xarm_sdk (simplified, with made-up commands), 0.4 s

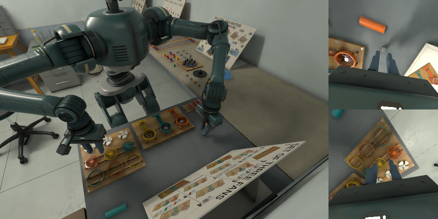R 325 -339 92, 0 0 -100, -67 -74 0, 32. L 520 72 40, -1 -1 -100, 98 -20 -1, 20. Base. Camera 730 -356 592, -54 48 -69, 67 74 -2
right.set_servo_cartesian([325.0, -339.2, 92.0, -179.8, -0.2, -42.2])
right.set_gripper_position(247)
left.set_servo_cartesian([519.8, 71.9, 40.4, -179.6, 0.8, 78.5])
left.set_gripper_position(153)
base.move(0.0, 0.0, 0.0)

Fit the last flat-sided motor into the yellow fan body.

right.set_servo_cartesian([325.0, -339.2, 91.9, -179.8, -0.2, -42.1])
left.set_servo_cartesian([519.7, 72.7, 36.3, -180.0, 0.5, 78.8])
